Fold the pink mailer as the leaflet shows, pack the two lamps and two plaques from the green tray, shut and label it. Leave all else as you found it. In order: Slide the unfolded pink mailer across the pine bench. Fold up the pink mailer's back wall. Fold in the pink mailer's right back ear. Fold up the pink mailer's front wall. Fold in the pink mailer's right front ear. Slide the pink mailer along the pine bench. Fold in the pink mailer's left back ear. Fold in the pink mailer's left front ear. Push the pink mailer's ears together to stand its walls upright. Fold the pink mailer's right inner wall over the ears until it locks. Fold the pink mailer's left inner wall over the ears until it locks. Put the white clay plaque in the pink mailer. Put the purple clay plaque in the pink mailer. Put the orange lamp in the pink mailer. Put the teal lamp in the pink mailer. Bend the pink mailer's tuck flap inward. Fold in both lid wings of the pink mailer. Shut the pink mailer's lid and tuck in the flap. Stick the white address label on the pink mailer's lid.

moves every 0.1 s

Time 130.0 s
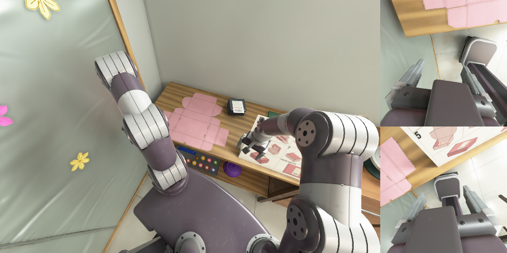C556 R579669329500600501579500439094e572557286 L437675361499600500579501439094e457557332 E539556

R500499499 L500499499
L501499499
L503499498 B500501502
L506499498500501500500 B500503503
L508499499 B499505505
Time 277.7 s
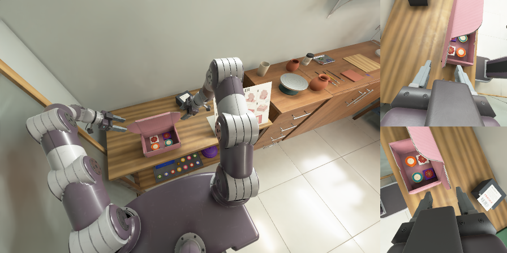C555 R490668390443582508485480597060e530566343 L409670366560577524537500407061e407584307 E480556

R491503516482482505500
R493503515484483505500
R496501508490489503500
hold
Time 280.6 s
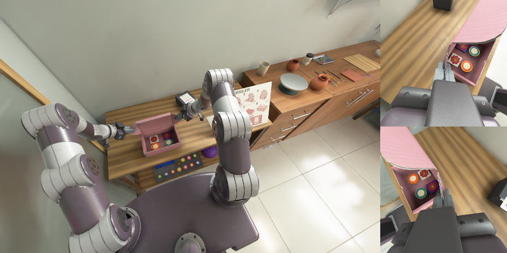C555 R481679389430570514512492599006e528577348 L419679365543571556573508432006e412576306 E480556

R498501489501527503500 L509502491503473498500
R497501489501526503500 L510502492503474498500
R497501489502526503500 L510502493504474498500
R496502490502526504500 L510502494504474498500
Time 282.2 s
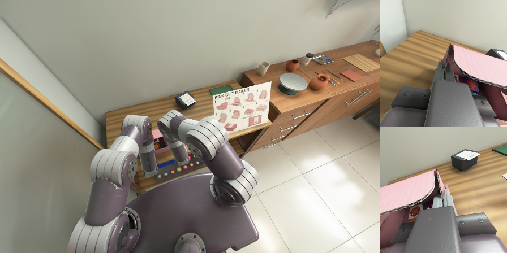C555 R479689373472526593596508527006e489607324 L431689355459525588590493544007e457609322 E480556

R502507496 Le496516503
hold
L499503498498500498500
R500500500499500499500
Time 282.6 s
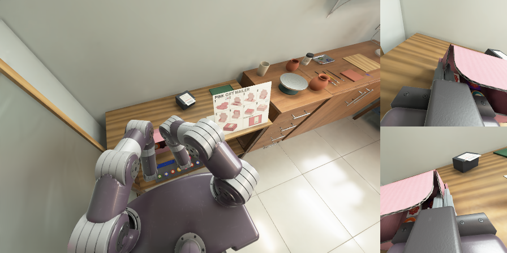C555 R479691372471522593596508528006e489611323 L432691354460521589591494542006e457613322 E480556

hold
R500500500499500499518 L500503499
hold
hold
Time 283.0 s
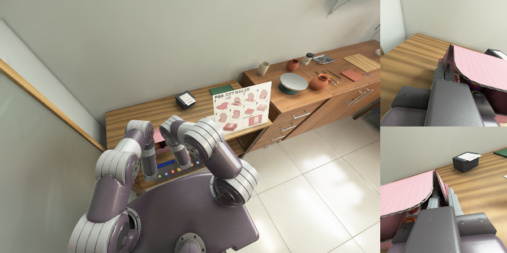C555 R479691372471522593596507529024e490610324 L432691354460520589590493542006e457613322 E480556

hold
R501498496499500500497
R508493482499496500500
R517486470500490500491
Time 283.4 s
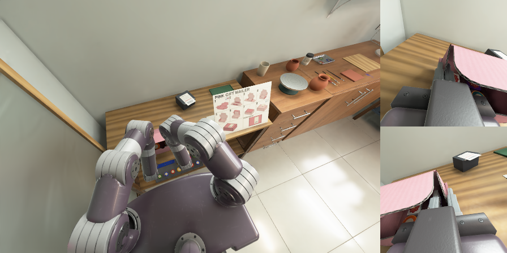C555 R481690369469523592595507530021e490609323 L432691354460520589590493542006e457613322 E480556

R522482475499482499500
R521479487497475499495
R513468491496473502500
R501456490495473505495
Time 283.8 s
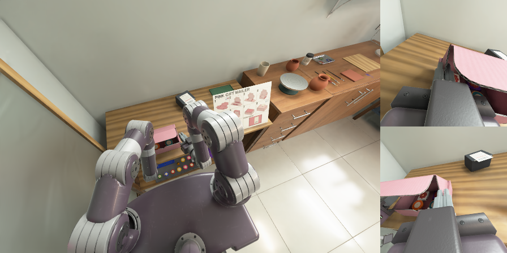C555 R489682362446527579584508554004e514599337 L432691354460520589590493542006e457613322 E480556

R485455487494475505500
R471461485494479504500
R457477485496485504500e480475493
R449492485498489503500e459494490
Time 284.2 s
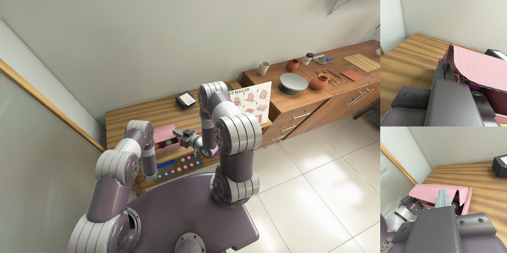C555 R478665356421529554560519578000e520581337 L431691354460521589590493542006e457614322 E480556

R446500485499492502500e452503484
R449504485500494502500e452506482
R460510488e461512486
R473515491 L500502499498500498518
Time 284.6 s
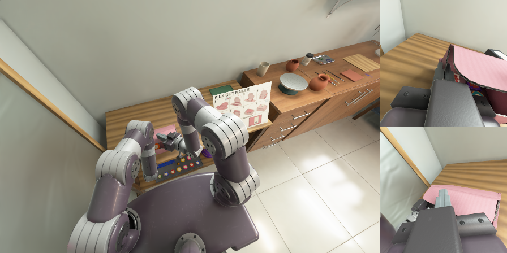C555 R459666350416527547553521582000e501584330 L432691354460521589590493542006e457614322 E480556

R487510495
R496503497
L501499500499501500500
L501498497
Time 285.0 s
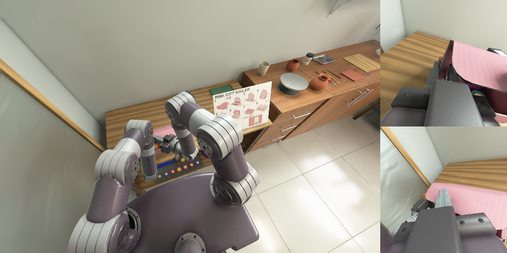C555 R454670348416527547552521583000e498586328 L432692353461523589591493542025e457613321 E480556

L504494481499502498500
L506491467497505495507
L495493470494512490500
L482497480492518485508
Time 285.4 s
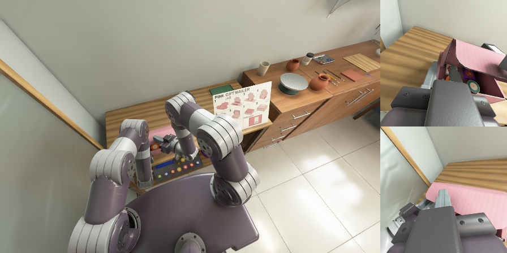C555 R454670348416527546552521583000e497586328 L432689343471530591593487534032e448610321 E480556

L475497488491520483500
L475494493490521483512
R500502498 L479491499488522485500
R502505497 L482489506486522487516
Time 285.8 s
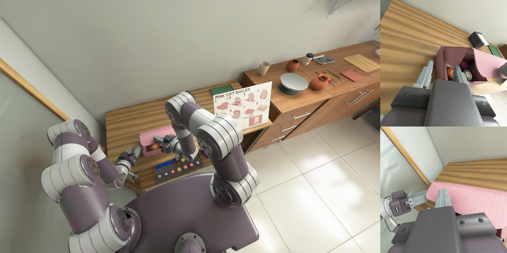C555 R455670348416527547552521583000e498587328 L423687341507546588594467510052e407594306 E480556

R503507496 L483487516483521489500
R503507497 L484487523481521491514
R503507497 L488488529481520492500
R503507497 L495491533481519494507
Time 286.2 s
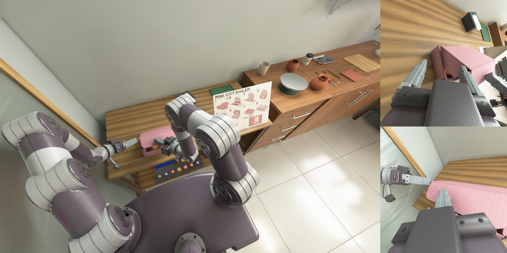C555 R455673347416527546552521583000e497590329 L417682350541562567587452492082e403579300 E480556

R503507496 L509496537483517496500
R503507496 L524502538486515497500
L535507535490512498500
L540509531493509499500
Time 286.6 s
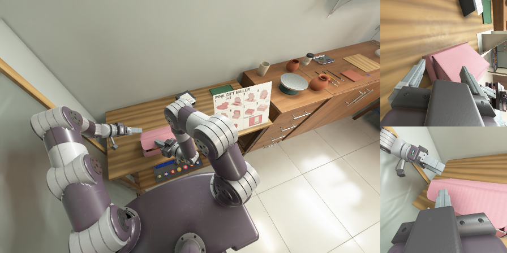C555 R456676345416527546552521583000e496593328 L424683366557572540581445483089e412584310 E480556

L542510529495507500500
L543511528496507500500
L544512528496507499500
R501500500 L541513525496506499500
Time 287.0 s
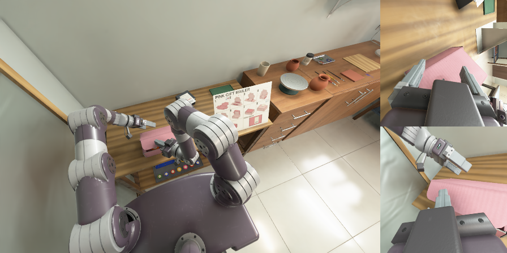C555 R456676345416527546552521583000e496593328 L442689380561574528579443478089e424595319 E480556

L528518508
L513520493
L505513490
hold
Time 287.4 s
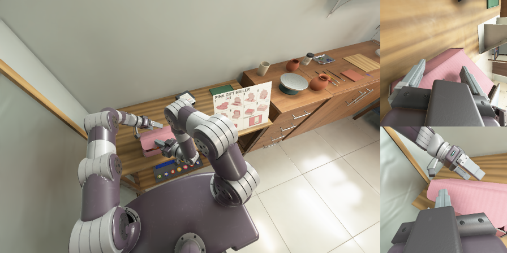C555 R456676345416527546552521583000e496593328 L449695381562575524578442477089e428602321 E480556

L501500498500500500500
hold
R500501498 L500500498
R498508494500501500500 L499502496500501500500
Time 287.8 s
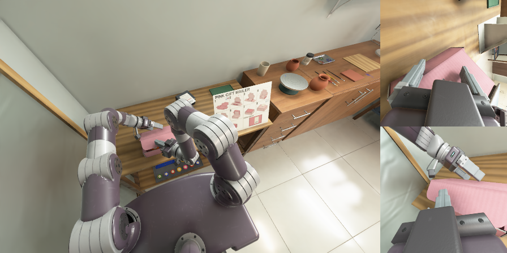C555 R455677345416527547552521582000e496594328 L449696380562575524578442477089e427602321 E480556

R496515491500502500500 L498504494500502500500
R495514496 L498504495500502500500
R496511503 L500503497
R497508507
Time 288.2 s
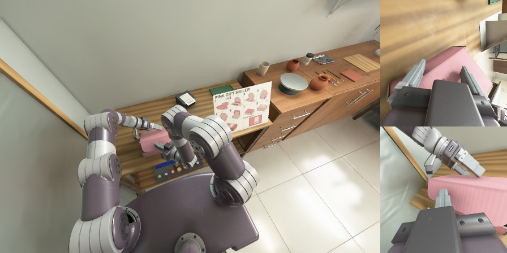C555 R454683345416527548554521582000e493600326 L448698379562575523578443475089e427603321 E480556

R497506509
R497505510
R497503509
R498501506
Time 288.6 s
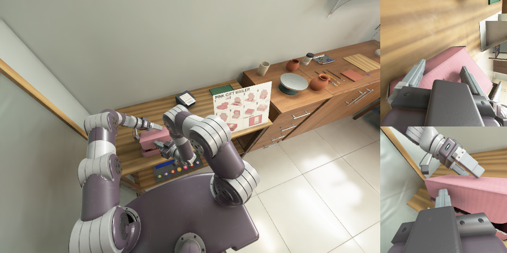C555 R453685348416527548553521582000e494602328 L448698379562575523578443475089e427603321 E480556

hold
hold
R497507500500502500500 L501503497499501500500
R495516499500503500500 L500506496499502500500
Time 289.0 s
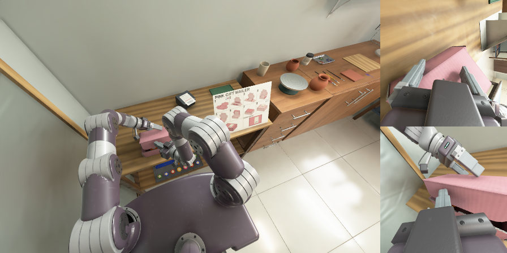C555 R452687348417527549555521581000e492603328 L448698380562575523578443474089e426604321 E480556

R496521499 L501509495
R497521500 L502510495
R497514502 L502509495
R498506502
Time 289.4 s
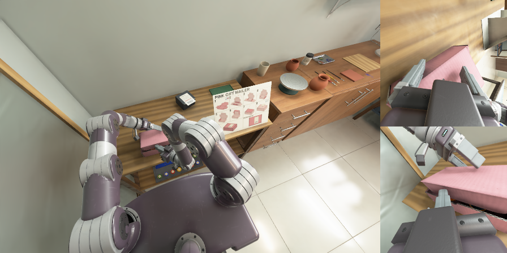C555 R452694346417527550555521581000e491611327 L447700380562575522578444472089e426606322 E480556

R500499494 L502507494497499502500
R505495485 L502508494496499506500
R516491477 L502507495496499508500
R528489474 L501507496496499510500
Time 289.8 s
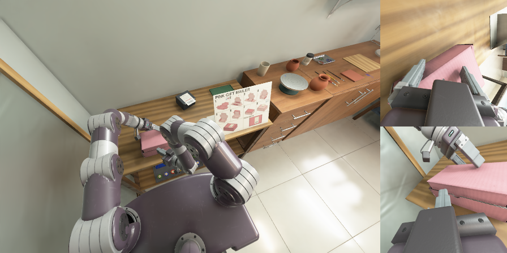C555 R456692340418527550556521580000e490611323 L448702379556580519582449474089e429604322 E480556

R534488482 L500507497496499511500
R537488495499501502510 L500505498497499511497
R543493508495506509507 L501490501500503508500
R549499516490512516500 L504474502504508505491
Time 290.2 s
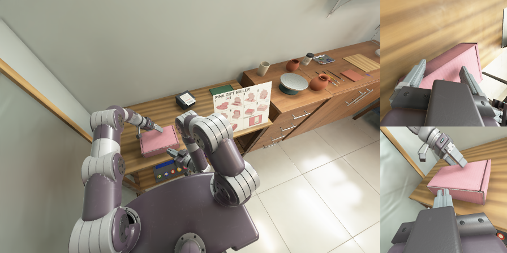C555 R475689339419524554559530575004e503612331 L447700378545588515587460472078e433600322 E480556

R551501522487515520505 L507471498508515503500
R549501527487515521508 L510479492510520503491
R541501536488515520500 L512486489512522503500
R533502545488514519503 L512488488512523503492
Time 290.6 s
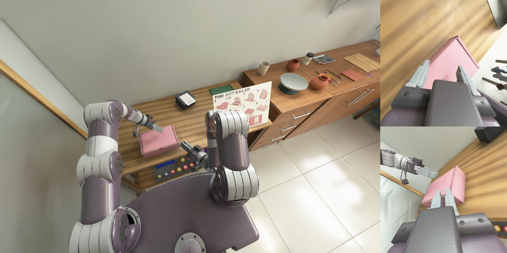C555 R493689353427512567559562553015e532620341 L451692375545588516576472442061e435590321 E480556

R525502551488513518500 L511489487512523503500
R521502553489513516503 L510490487512523503489
R517502553490513515500 L511491486511523503500
R514501554490512515503 L512492484511523503478
